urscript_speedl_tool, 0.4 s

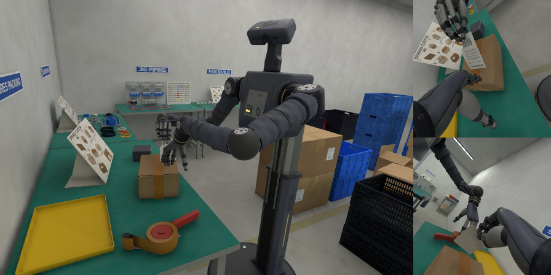R -176 362 1102, 16 65 -75, 13 -76 -63, 0, tips 16 44 123, 21 54 125, 3 52 125, -12 44 120, -27 50 109. L -108 437 950, 9 99 -10, 65 -14 -74, 96, tips 15 12 123, 21 -104 125, 4 -106 125, -13 -107 122, -28 -105 102. Base. Camera 625, 1 30 95, 100 -5 0

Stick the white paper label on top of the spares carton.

speedl(in_tool([0.000, 0.002, 0.000, -0.01, 0.00, -0.01]), a=5) # right
rq_move(255) # right
set_thumb([0.000, 0.000, 0.000]) # right
set_index([0.000, 0.000, 0.000]) # right
set_middle([0.001, -0.009, -0.007]) # right
set_ring([0.000, 0.000, 0.000]) # right
set_little([0.000, 0.000, 0.000]) # right
speedl(in_tool([0.000, 0.000, 0.000, 0.00, 0.00, 0.00]), a=5) # left
rq_move(0) # left
set_thumb([0.000, 0.000, 0.000]) # left
set_index([0.000, 0.000, 0.000]) # left
set_middle([0.000, 0.000, 0.000]) # left
set_ring([0.000, 0.000, 0.000]) # left
set_little([0.000, 0.000, 0.000]) # left
set_base([0.000, 0.000, 0.000])
